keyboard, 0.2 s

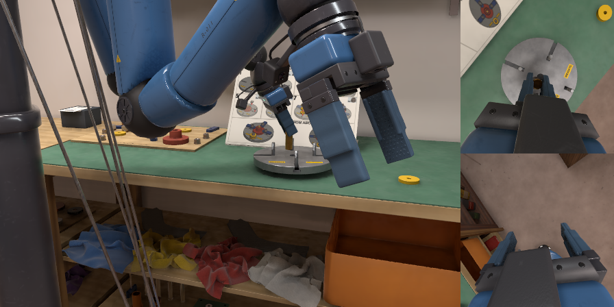R 141 113 393, 33 89 -31, -68 0 -73, 94. L 159 233 1115, 46 88 8, 17 1 -99, 19. Base. Camera 337, 0 26 97, 100 1 0

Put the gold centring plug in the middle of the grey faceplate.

L> d7 f1 s7 e1 x19
